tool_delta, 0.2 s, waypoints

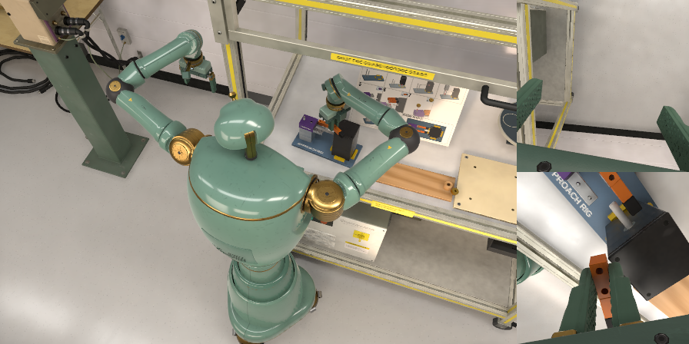R 190 1343 1049, 1 100 0, 82 -1 57, 13. L -308 1250 1203, 0 100 0, -89 0 45, 110. Base. Camera 1539, -6 84 54, 100 7 0

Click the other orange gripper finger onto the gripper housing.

R539470537501501462493 L500500500500500500500 B500500500
